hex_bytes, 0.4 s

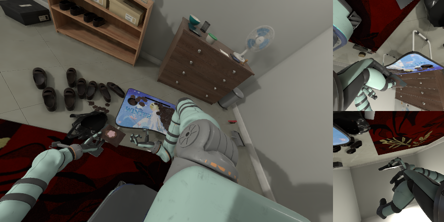R 101 566 263, -57 -34 75, -81 37 -45, 29, tips 13 10 91, 13 68 91, 5 37 62. L -69 630 238, 35 -12 93, -66 -74 15, 0, tips 14 -32 104, 19 -40 105, 4 -44 105. Camera 1066, 35 73 58, 90 -44 0

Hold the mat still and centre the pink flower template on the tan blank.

8797E37926495925CBA128008008008008008008008008007FA7FE8027FA7FE7F2FFF800800800800800800800800800
